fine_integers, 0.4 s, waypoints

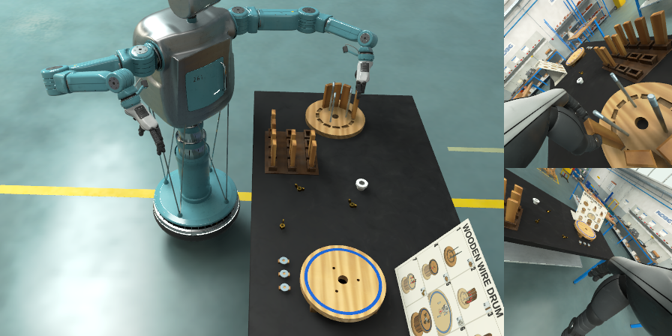R 358 -419 1103, 0 0 -100, 100 0 0, 96, tips 15 -12 123, 21 106 124, 4 106 125. L 574 461 997, 0 1 -100, -67 75 0, 15, tips 15 -26 124, 15 -67 125, 6 -45 63. Base. Camera 1451 -1032 2157, -51 51 -69, 69 72 2
35844,-41870,110304,-22212,-22213,0,9600,1504,-1194,12310,2120,10565,12425,405,10618,12530,57447,46074,99680,-11184,29307,87,1540,1537,-2559,12415,1483,-6716,12502,629,-4483,6267,0,0,0

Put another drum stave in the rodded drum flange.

35817,-41858,110297,-22208,-22216,-2,9600,1501,-1189,12311,2123,10560,12426,403,10614,12531,57417,46142,98963,-11102,29274,102,49,1638,-3960,12053,1754,-5353,12143,629,-4486,6258,20,-7,1
